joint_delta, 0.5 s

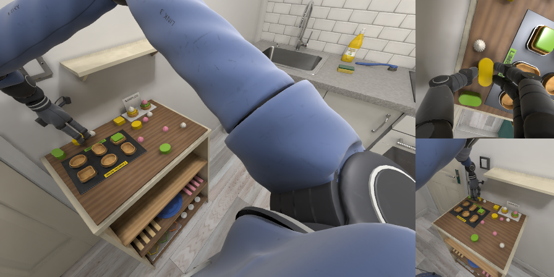R joints 115 2 -125 81 -68 23 -42, 867 49 60, 8 -15 -99, -89 -45 0, 28, tips 0 -24 176, 15 26 178, -15 27 178. Torso joints 607. Base. Camera 120 -54 564, 54 -45 -71, -64 -77 0

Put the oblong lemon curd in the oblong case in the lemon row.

R496539540541441500707485t500510497i500492498m500491497 B500500500
